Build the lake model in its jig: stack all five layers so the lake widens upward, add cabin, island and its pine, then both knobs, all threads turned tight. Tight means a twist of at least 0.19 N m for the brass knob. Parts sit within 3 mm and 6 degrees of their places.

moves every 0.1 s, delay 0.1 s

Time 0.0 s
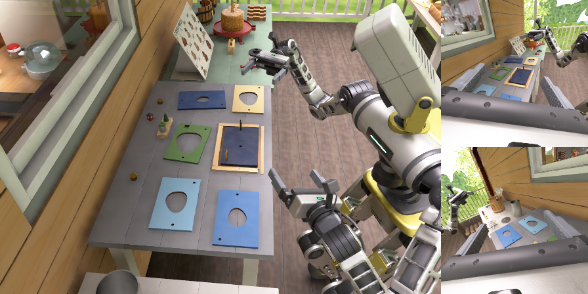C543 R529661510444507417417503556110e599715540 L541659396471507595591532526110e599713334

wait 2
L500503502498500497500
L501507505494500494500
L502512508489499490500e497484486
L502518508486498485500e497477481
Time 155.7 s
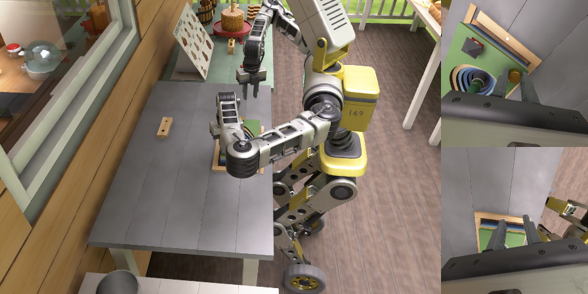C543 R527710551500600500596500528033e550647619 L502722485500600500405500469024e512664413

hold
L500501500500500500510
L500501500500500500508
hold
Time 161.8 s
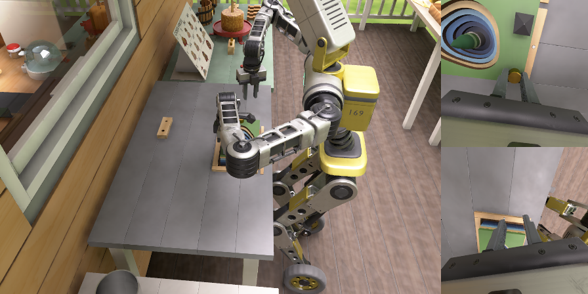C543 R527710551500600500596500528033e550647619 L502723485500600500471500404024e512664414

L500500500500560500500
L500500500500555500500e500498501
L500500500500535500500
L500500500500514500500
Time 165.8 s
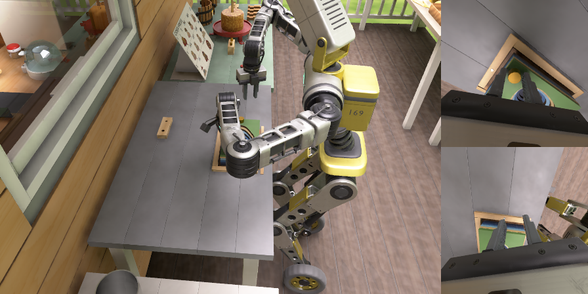C543 R527710551500600500596500528033e550647619 L502723485500600500469500595031e512664413

hold
hold
L500500500500504500493
L500500500500524500500
L500500500500546500504
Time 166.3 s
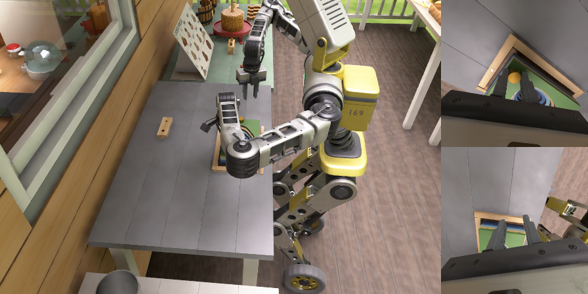C543 R527710551500600500596500528033e550647619 L502723485500600500471500596024e512664413

L500500500500556500500
L500500500500558500500e500497500
L500500500500558500500
L500500500500558500500
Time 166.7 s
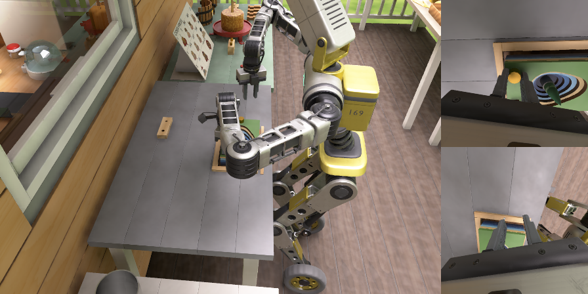C543 R527710551500600500596500528033e550647619 L502723485500600500544500590024e512664413

L500500500500559500500
L500500500500559500500
L500500499500558500500e500499501
L500500499500558500500
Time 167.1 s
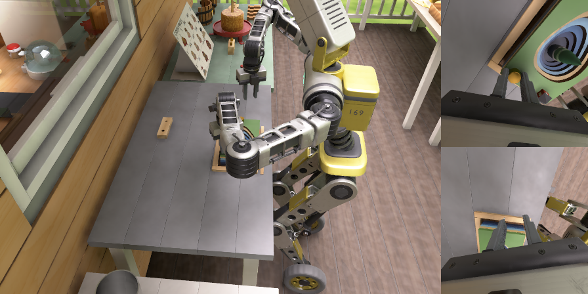C543 R527710551500600500596500528033e550647619 L502723485500600500597500526024e512664414

L500500500500559500500
L500500500500559500500e500498500
L500500500500558500500
L500500500500558500500
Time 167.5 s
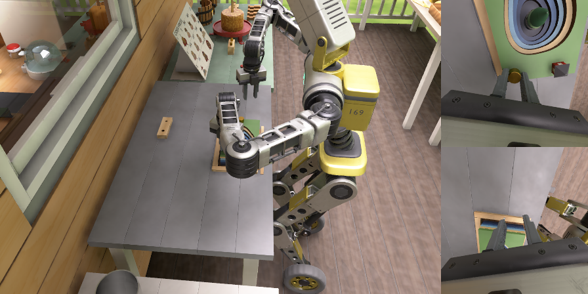C543 R527710551500600500596500528033e549647619 L502723485500600500583500444024e511664414

L500500500500558500500
L499500500500559500500e500498500
L499500500500559500500
L499500500501558500500
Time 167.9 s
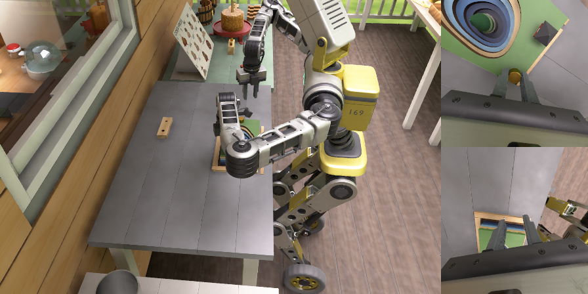C543 R527710551500600500596500528033e550647619 L502723485500600500523500403024e511664414

L500500500501558500500
L500500500500558500500
L500500500500558500500e500498500
L500500500500555500500
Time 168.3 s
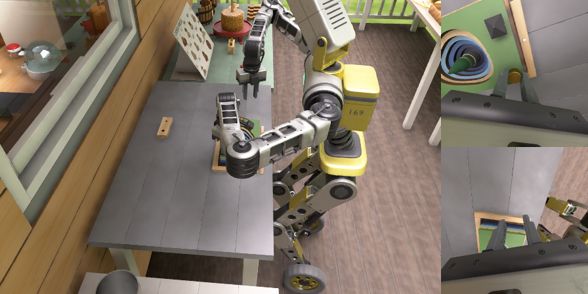C543 R527710551500600500596500528033e550647619 L502723485500600500433500426024e512664413

L500500500500535500500
L500500500500513500500
hold
hold
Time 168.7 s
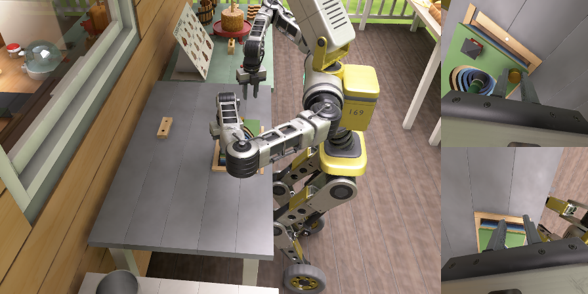C543 R527710551500600500596500528033e550647619 L502723485500600500405500469024e512664414

L500500500500500500510
L500500500500500500508
hold
hold
L500500500500496500500
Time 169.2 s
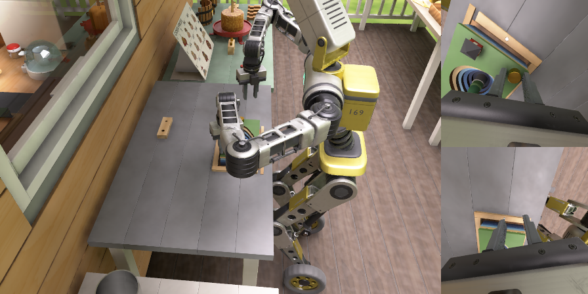C543 R527710551500600500596500528033e550647619 L502723485500600500405500469032e512664414

L500500500500476500500
L500500500500455500500
L500500500500444500500e500499501
L500500500500442500500
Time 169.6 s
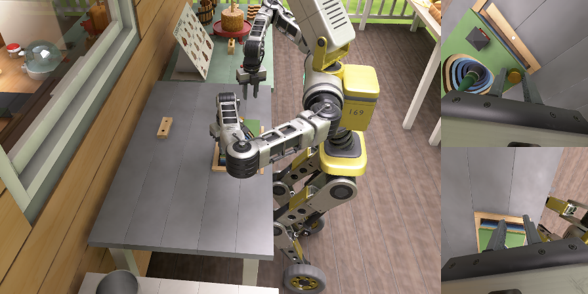C543 R527710551500600500596500528033e550647619 L502723485500600500414500448032e512664414

L500500500500442500500
L500500500500441500500e500500500
L500500500500441500500
L500500500500442500500
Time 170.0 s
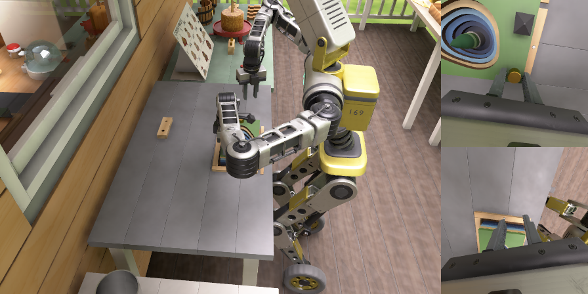C543 R527710551500600500596500528033e550647619 L502723485500600500493500400032e512664414

L500500500500442500500e500498501
L500500500500441500500
L500500500500442500500
L500500500500442500500
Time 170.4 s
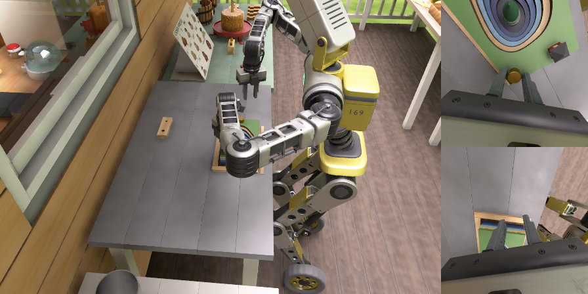C543 R527710551500600500596500528033e550647619 L502723485500600500571500430032e512664414

L500500500500441500500
L500500500500441500500e500499501
L500500500500442500500
L500500500500442500500
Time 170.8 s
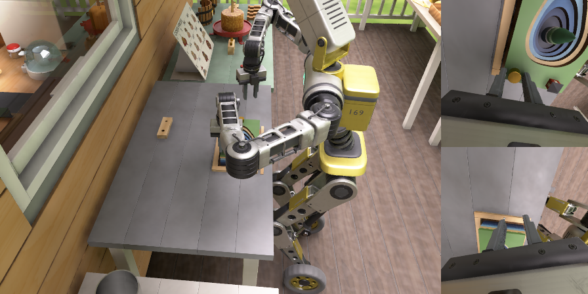C543 R527710551500600500596500528033e550647619 L502723485500600500600500508032e512664414

L500500500500442500500e500500501
L500500500500442500500
L500500500500442500500
L500500500499441500500e499498502
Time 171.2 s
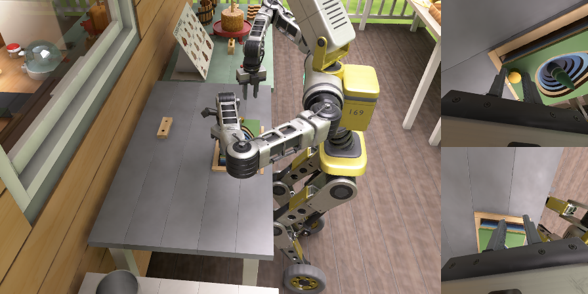C543 R527710551500600500596500528033e550647619 L502723485500600500560500580032e512664413

L500500500499441500500
L500500500500446500500
L500500500500466500500
L500500500500487500500
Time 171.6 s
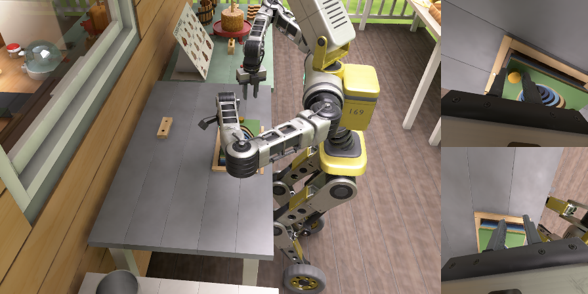C543 R527710551500600500596500528033e549646619 L502723485500600500481500598032e512664414

hold
hold
L500500500500500500468
hold
